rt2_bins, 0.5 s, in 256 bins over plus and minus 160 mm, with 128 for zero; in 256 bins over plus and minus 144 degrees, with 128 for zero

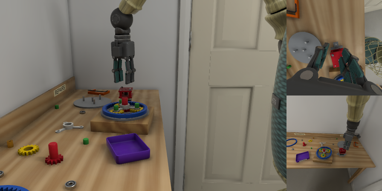R 686 -304 112, -1 -3 -100, -95 30 0, 42. Camera 392 642 295, 21 -94 -25, -98 -22 0

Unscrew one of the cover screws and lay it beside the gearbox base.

0 129 129 114 128 128 128 211
